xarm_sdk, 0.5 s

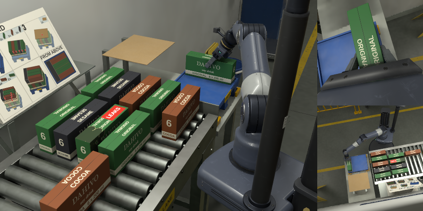R 631 -459 918, 53 18 -83, 33 -94 0, 63. Base. Camera -423 886 1699, 62 -59 -52, -69 -73 0
arm.set_servo_cartesian([631.2, -458.8, 917.8, 180.0, -33.9, 19.4])
arm.set_gripper_position(486)
base.move(0.0, 0.0, 0.0)

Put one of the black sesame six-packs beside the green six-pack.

arm.set_servo_cartesian([630.7, -458.1, 973.0, 180.0, -33.9, 19.4])
